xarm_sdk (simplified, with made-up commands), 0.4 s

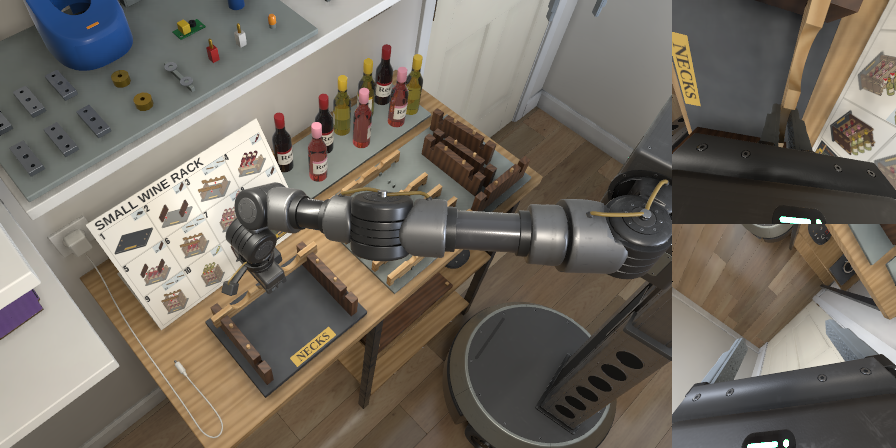R 431 -420 291, 0 0 -100, 68 74 0, 110. L 609 549 79, 0 -5 -100, 98 -18 1, 12. Base. Camera 135 903 1216, 34 -42 -84, -78 -62 0
right.set_servo_cartesian([431.0, -419.9, 291.3, 180.0, 0.0, 137.3])
right.set_gripper_position(850)
left.set_servo_cartesian([608.7, 548.8, 79.0, 179.7, 3.1, 79.6])
left.set_gripper_position(93)
base.move(0.0, 0.0, 0.0)

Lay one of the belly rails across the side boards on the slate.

right.set_servo_cartesian([431.0, -420.2, 291.1, 179.9, 0.0, 137.3])
left.set_servo_cartesian([608.6, 551.3, 74.4, 179.8, 1.7, 79.6])
left.set_gripper_position(85)
